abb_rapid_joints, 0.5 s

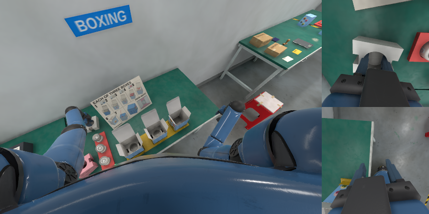R joints 43 3 110 0 -98 7, 384 -502 177, 18 -17 -97, -77 -64 -3, 60. L joints 38 40 29 0 -69 -114, 508 550 38, 0 0 -100, -97 -25 1, 38. Torso joints 751. Base. Camera 97 -8 910, 50 -6 -87, -12 -99 0
T_ROB_R: MoveAbsJ [43.3,2.9,110.0,0.0,-98.3,7.3], vmax, fine, tool0;
T_ROB_R: g_MoveTo 59.7;
T_ROB_L: MoveAbsJ [38.0,40.0,28.7,0.1,-69.1,-113.6], vmax, fine, tool0;
T_ROB_L: g_MoveTo 38.1;
Set_torso [750.8];
Set_base [0.0,0.0,0.0];

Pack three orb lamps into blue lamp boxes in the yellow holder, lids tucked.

T_ROB_R: MoveAbsJ [43.4,2.8,110.0,0.1,-98.3,7.2], vmax, fine, tool0;
T_ROB_L: MoveAbsJ [37.9,34.4,43.9,0.1,-78.3,-112.5], vmax, fine, tool0;
T_ROB_L: g_MoveTo 44.3;
Set_base [0.0,0.1,0.0];
